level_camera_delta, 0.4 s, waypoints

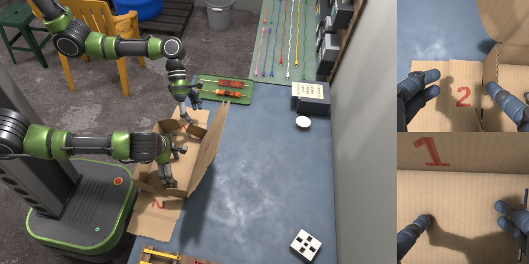R -118 884 529, 22 97 -6, -13 -3 -99, 85, tips 0 -52 145, 12 48 147, -12 52 146. L -49 821 723, 34 92 -18, -28 -8 -96, 58, tips 0 38 146, 12 -37 147, -12 -37 147. Base. Camera 1684, -3 79 61, 100 4 0

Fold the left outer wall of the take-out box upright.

R497519499495500501482t500504501i500499500m500496501 L502500500500500500499t500499500i500500500m500500501 B500500500
